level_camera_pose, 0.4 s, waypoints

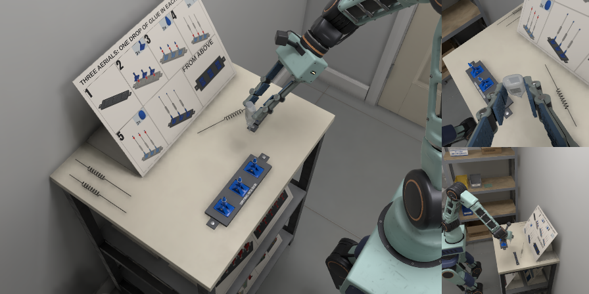R 81 926 728, -62 72 -32, -46 0 89, 31. Base. Camera 1084, 0 83 55, 100 0 0
R520732432438572468454500589031 B500500500

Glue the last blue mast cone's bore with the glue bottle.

R506728396458571443420500560027
